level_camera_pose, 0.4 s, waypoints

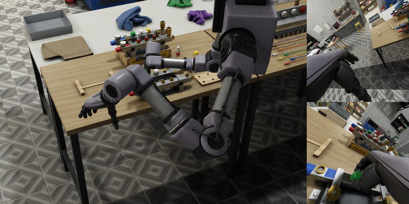R -39 1229 1867, 0 100 1, -16 -1 99, 22, tips 15 28 124, 22 65 125, 5 66 125, -12 43 56, -28 40 51. L -173 877 1040, 0 100 0, 76 0 -65, 96, tips 15 12 123, 26 -105 124, 5 -106 125, -16 -106 122, -40 -102 103. Base. Camera 1335, 0 61 79, 100 1 0
R490807717500600501484499599022t500500500i500500500m500500500r500500500l500500500 L457719510500600500576500435096t500500500i500500500m500500500r500500500l500500500 B500500500

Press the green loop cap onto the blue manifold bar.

R490807716499600503484497599007t502520494i499490497m500490496r500499500
